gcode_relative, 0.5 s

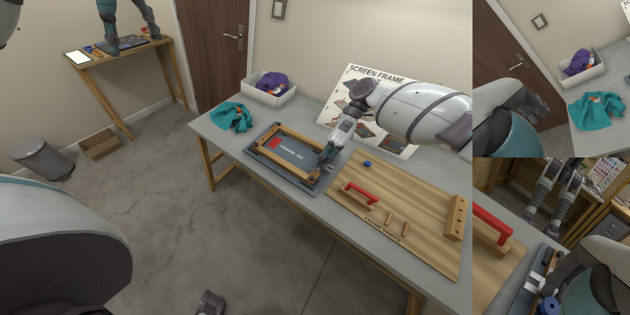R 758 -104 66, 0 3 -100, -96 28 1, 27, tips 22 34 154, 34 81 155, 9 82 155. L 541 517 446, 0 0 -100, -100 0 0, 119, tips 21 13 152, 30 -130 154, 6 -130 154. Base. Camera 198 35 601, 55 29 -78, 46 -89 0

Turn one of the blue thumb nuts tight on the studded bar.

T1 G91 G1 X1.0 Y0.2 Z-1.0 A-0.2 B-0.1 C25.1 S15.6
T1 M100 (thumb) 0.2 4.6 0.0
T1 M100 (index) 0.0 -3.6 0.1
T1 M100 (middle) 0.0 -4.0 0.0
